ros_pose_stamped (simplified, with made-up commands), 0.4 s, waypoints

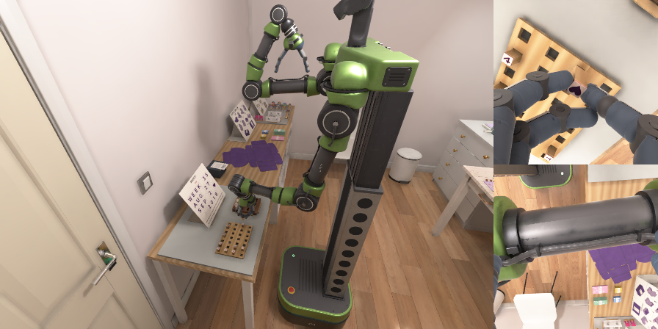R 266 -213 1587, 0 0 -100, 100 0 0, 126, tips 0 -75 146, 12 74 147, -12 74 147. L 455 122 889, 18 9 -98, -89 -41 -20, 0, tips 0 13 145, 12 -11 145, -12 11 129. Base. Camera 211 986 1831, 20 -81 -56, -98 -22 -3
right_pose: {position: {x: 0.2656, y: -0.2132, z: 1.5873}, orientation: {x: -0.707, y: -0.707, z: 0.001, w: 0.001}}
right_gripper: {position: 0.1261}
right_thumb: {thumb_x: 0.0000, thumb_y: -0.0748, thumb_z: 0.1456}
right_index: {index_x: 0.0115, index_y: 0.0736, index_z: 0.1467}
right_middle: {middle_x: -0.0115, middle_y: 0.0736, middle_z: 0.1467}
left_pose: {position: {x: 0.4546, y: 0.1220, z: 0.8892}, orientation: {x: -0.839, y: 0.534, z: -0.051, w: 0.088}}
left_gripper: {position: 0.0000}
left_thumb: {thumb_x: 0.0000, thumb_y: 0.0126, thumb_z: 0.1448}
left_index: {index_x: 0.0115, index_y: -0.0109, index_z: 0.1445}
left_middle: {middle_x: -0.0115, middle_y: 0.0106, middle_z: 0.1286}
base: {forward: 0.0000, left: 0.0000, turn_left: 0.000}

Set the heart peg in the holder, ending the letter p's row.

right_pose: {position: {x: 0.2659, y: -0.2129, z: 1.5873}, orientation: {x: -0.707, y: -0.707, z: 0.001, w: 0.001}}
left_pose: {position: {x: 0.4544, y: 0.0847, z: 0.8886}, orientation: {x: -0.650, y: 0.744, z: -0.100, w: 0.117}}
left_thumb: {thumb_x: 0.0000, thumb_y: 0.0064, thumb_z: 0.1426}
left_index: {index_x: 0.0115, index_y: -0.0044, index_z: 0.1419}
left_middle: {middle_x: -0.0115, middle_y: 0.0121, middle_z: 0.1283}
base: {forward: -0.0002, left: 0.0003, turn_left: 0.000}
